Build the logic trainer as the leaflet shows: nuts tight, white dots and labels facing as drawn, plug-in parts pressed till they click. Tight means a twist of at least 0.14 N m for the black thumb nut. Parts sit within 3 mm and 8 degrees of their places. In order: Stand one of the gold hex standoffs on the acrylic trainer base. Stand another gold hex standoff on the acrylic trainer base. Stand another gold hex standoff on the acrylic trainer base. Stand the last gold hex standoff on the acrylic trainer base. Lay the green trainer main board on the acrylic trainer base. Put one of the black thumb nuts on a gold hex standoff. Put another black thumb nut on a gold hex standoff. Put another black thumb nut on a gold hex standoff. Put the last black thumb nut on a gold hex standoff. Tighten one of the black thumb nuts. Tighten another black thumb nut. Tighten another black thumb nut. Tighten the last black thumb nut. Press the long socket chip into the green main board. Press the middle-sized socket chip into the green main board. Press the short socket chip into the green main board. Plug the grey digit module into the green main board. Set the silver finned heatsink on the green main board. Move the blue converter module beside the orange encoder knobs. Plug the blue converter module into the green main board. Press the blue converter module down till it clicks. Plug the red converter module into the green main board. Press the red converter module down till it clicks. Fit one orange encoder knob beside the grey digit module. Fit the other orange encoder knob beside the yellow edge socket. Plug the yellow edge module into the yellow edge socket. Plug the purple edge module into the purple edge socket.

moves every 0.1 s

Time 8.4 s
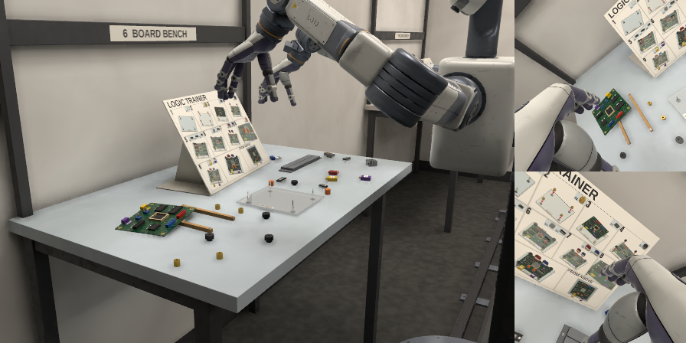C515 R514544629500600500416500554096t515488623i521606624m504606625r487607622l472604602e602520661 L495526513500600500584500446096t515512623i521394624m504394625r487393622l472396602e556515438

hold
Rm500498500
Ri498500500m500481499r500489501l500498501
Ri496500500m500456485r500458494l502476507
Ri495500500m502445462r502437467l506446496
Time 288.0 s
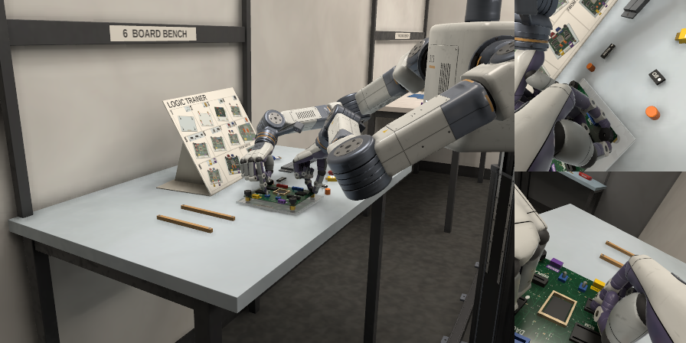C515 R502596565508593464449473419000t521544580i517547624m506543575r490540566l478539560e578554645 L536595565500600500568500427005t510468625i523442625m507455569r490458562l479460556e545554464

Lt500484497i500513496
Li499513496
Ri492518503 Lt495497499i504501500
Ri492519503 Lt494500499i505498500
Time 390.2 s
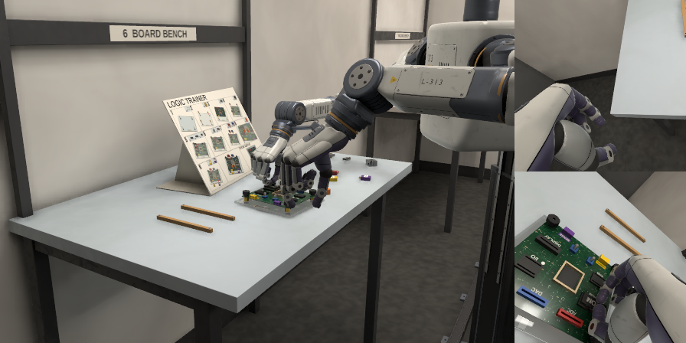C515 R507596572496600498437496423000t517536606i519552608m506544574r490540566l478539559e581547650 L518564445501600499600500502016t515475624i515432626m507456574r490459566l479461560e601514386

Rt500503500i500499500
Rt500503500
R500502500t500504500
R500504500t500505500
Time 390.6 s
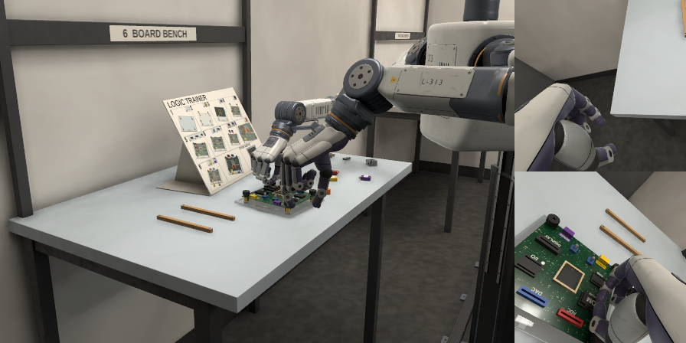C515 R507596572496600498437496423000t517539606i519552608m506544574r490540566l478539559e581547650 L518564445501600499600500502016t515475624i515432626m507456574r490459566l479461560e601514386

R501505500t500501499i500498499
R500505500t501502498i501496498m500500498r500500498l501501498
R500505500m500500497r500500497
R500506500m500500497l501500498
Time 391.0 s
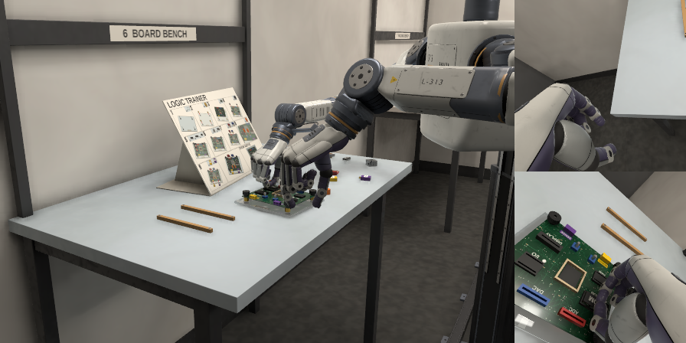C515 R507598572495600498437495423000t518540606i520551607m506544572r490540564l479539558e581548650 L518563445500600499600500502016t515475624i515432626m507456574r490459566l479461560e601513386

R501508500t501506497i501494497m500500497r500501498l500500498
R501510500t502512493i502489493m500500497r500501498l500500498
R502512500t502515491i502486491m500500497r500500497l500500498
R502513500i502487492m500500497r500500497l501501498
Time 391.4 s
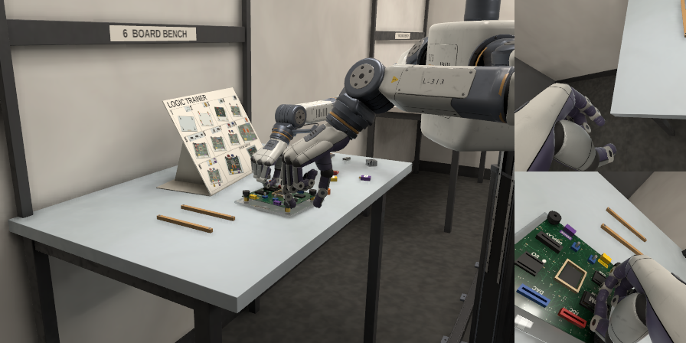C515 R507598571495600497437495423000t517540605i520550606m506544568r490541561l479539555e582548650 L518563445500600500600500502016t515475624i515432626m507456574r490459566l479461560e601513386

R501515501501500499500m500500497l501501498
R501516501m500500497r500501497l500501498
R499501500500500500500m500500497l500500498
Rm500501498l500501498
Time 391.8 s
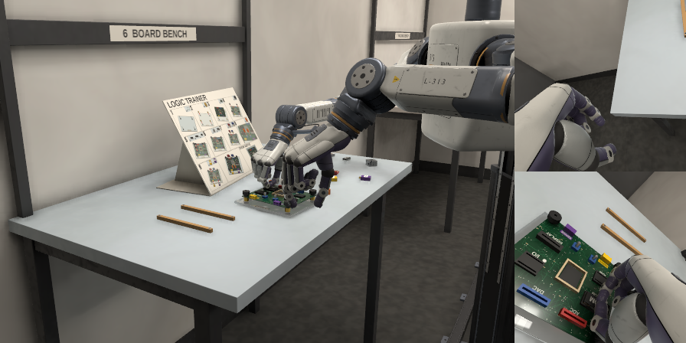C515 R507598571494600497437494423000t517540605i520550606m506544565r490541558l479540553e582548650 L519563445500600500600500502016t515475624i515432626m507456574r490459566l479461560e601514386

Rm500501498r499501498
Rl500501499
Rr499501499
Rr500501499
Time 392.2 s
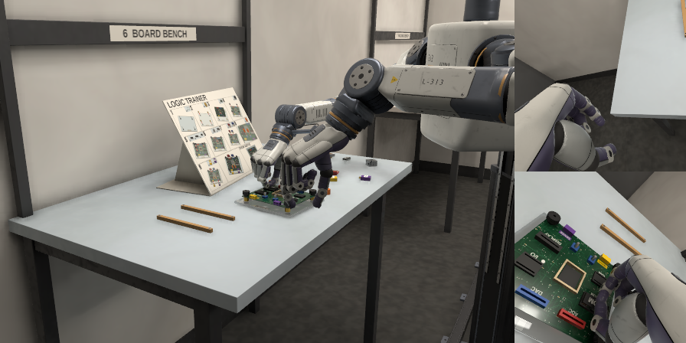C515 R507598571494600497437494423000t517540606i520550607m506545563r490542556l478542551e582548650 L518563445500600500600500502016t515475624i515432626m507456574r490459566l479461560e601514386

R500501501
R500497501
R500493501
R500493500
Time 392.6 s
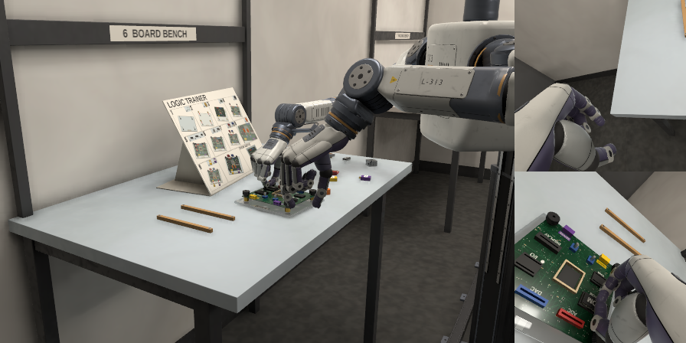C515 R507597572494600497437494423000t517540606i520550607m506545563r490543556l478542551e582548650 L518564445501600499600500502016t515475624i515432626m507456574r490459566l479461560e601514386

Rt503515491
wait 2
Ri503487491
Lt499504501i499494501
Lt499516502i499481502
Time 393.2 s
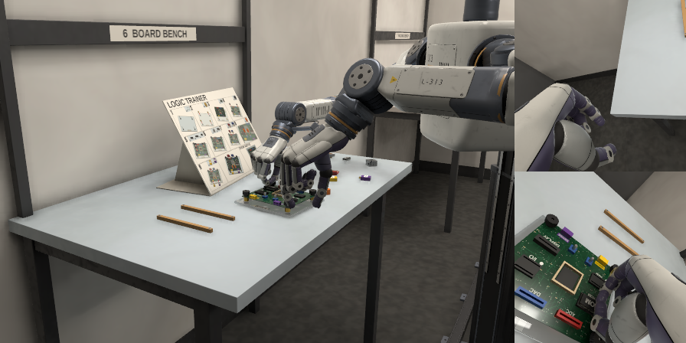C515 R507596571494600497437494423000t517540606i519550607m506545563r490543556l478542551e582548650 L518564445501600499600500502018t515476625i515430626m507456574r490459566l479461560e601513386

Ri503488491 Lt500527501i500471500
Rt503514491 Lt501529498i501474497
Rt503513490i503489491 Lt501522496i501482496
Lt500512497
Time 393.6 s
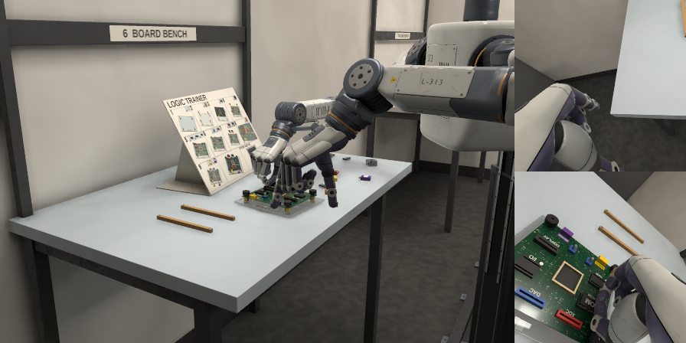C515 R507596571494600497437494423000t517540606i519550607m506545563r490543556l478542551e581548650 L518564445501600499600500502063t515507624i515401626m507456574r490459566l479461560e601513386

Ri503490491
Rt502512491
Rt502511491i503491492
Rt501506495i502495496m500501498r500501498l500501498
Rt501501498i501499499m500501497
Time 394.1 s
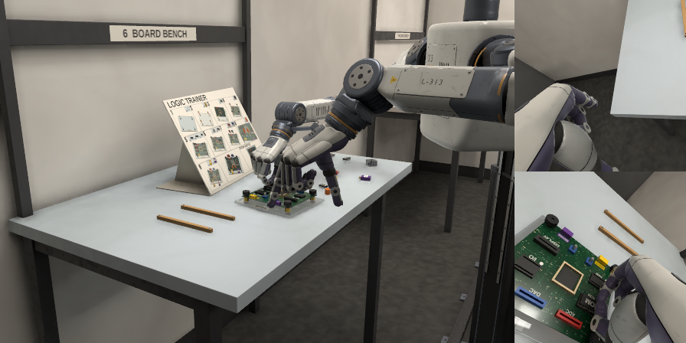C515 R507596571494600497437494423000t517540604i521550606m506545562r490543555l478542551e581548650 L518564445501600499600500502071t515512623i515396624m507456574r490459566l479461560e601514386

Rt500497500i500503501m500501498
Ri498503502m500499502r500500502l500499502
Rm500498505r500499504l501498503
Rt500504499i500496499m500498506r500498505l501498504
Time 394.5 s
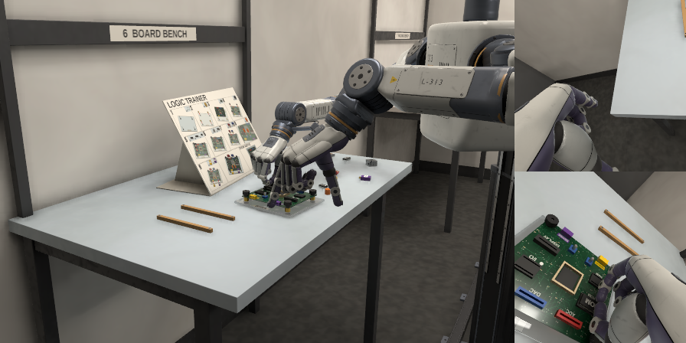C515 R507596571494600497437494423000t517538604i521553607m506545563r490543556l478541551e581548650 L518564445501600499600500502071t515512623i515396624m507456574r490459566l479461560e601514386

R500498500t500501502i499501501m500499512r500497510l501498509
R500489501500501499500i499501501
R500480503500504499500t500501501m500500506l500499505
R502474508500510499500t500502500
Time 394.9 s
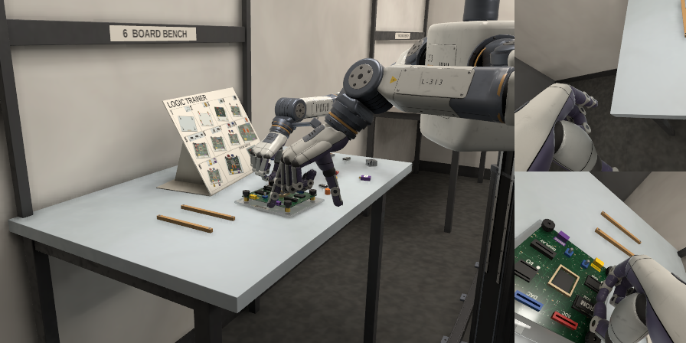C515 R507592572495600497435494424000t517539606i520553608m506543574r490540566l479539560e581546651 L518564445501600499600499502071t515512623i515396624m507456574r490459566l479461560e601513386

R504474513501515499500t500501499i500499499
R505475517501518499500t501506496i501493496m500500497r500501498l500501498
R505477518500519499500t502512492i502488492r500500497l501500497
R505480519500519499500t502511493i502490493m500500497r500500497l501501497
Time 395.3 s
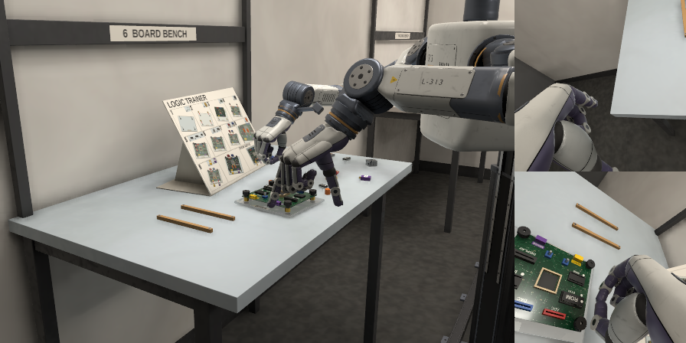C515 R508582578496600499419496442000t517541605i520552607m506543572r490540564l479539558e585541655 L518564445500600500600500502071t515512623i515396624m507456574r490459566l479461560e601514386

R505482519500519498500t501506497i501494497m500500497r500500497l501501497
R506482520500519498500t501501499i501499499m500500497r500500497
R506483521500519498500t501499500i500500499m500500497r500500497l500500498
R506482522501519498500i499500500m500500497r500500497l500500498
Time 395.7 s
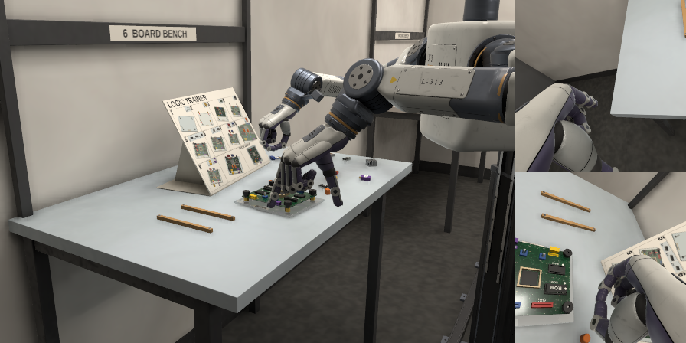C515 R511574586498600499406497465000t518540605i520552607m506544568r490540561l479540555e589536658 L518564445500600500600500502071t515512623i515396624m507456574r490459566l479461560e601513386

R506483522500519498500m500501498r500501498
R506482522500518499500t500501500r499502500
R507483523500517499500t501507497i501494497m500500501r499501501l500500501
R506485521500512499500t501513493i502489493m500499500r500501500l500501500
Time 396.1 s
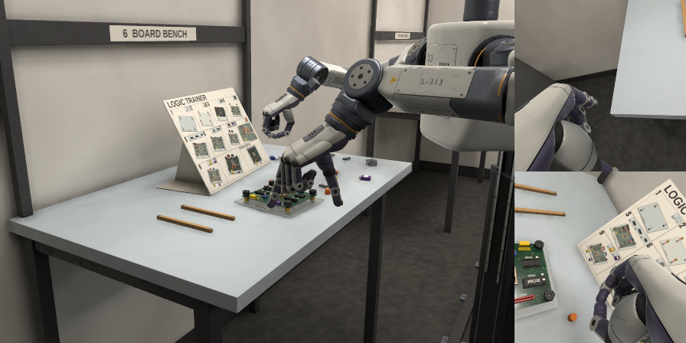C515 R513567596499600500400499491000t518540605i520552607m506544567r490541560l479540554e592530661 L518564445500600500600500502071t515512623i515396624m507456574r490459566l479461560e601513386

R505488517500508499500t502511493m500500497r500501497l500501498
R502492509t501507496i501494496m500500497r500501497
Rt501501499i501499499m500500497l500501498
R499500500t500499500i500501500m500501498r500501498l500501498
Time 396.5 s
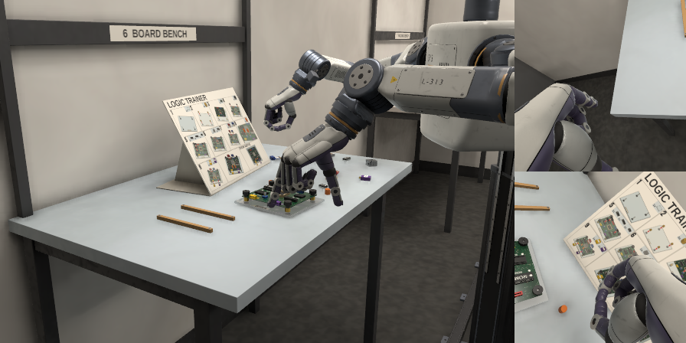C515 R514563600500600500400500498000t518541605i521551607m506544564r490542557l478542552e595527662 L518564445500600499600500502071t515512623i515396624m507456574r490459566l479461560e601514386

Rm500501501r500500501l501500500
Rm500500503l501499502
Ri500499500m500499504r500499503l501498503
Rt501507496i501493496
